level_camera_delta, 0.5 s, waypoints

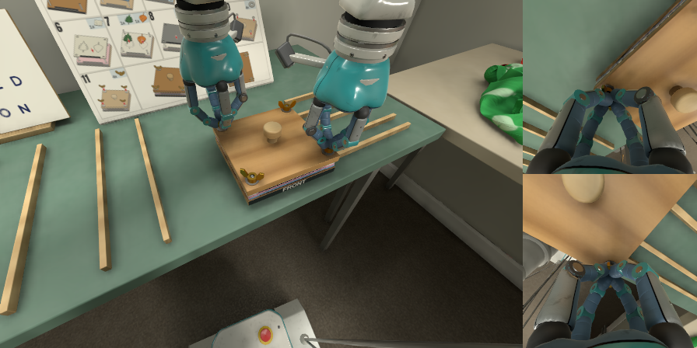R 106 212 242, 0 100 1, 97 0 26, 3, tips 0 -9 120, 7 0 119, 0 7 119, -4 0 117. L -68 213 299, 0 100 0, 90 0 44, 7, tips 0 10 121, 4 0 118, 0 -11 121, -9 0 121. Base. Head -20 50. Camera 1075, 0 77 64, 100 0 0

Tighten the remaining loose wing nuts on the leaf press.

R500500501500500500497t500507496i488500493m500488493r507500496 L500500501500500500506t500504502i517500507m500497502r496500502 B500500500
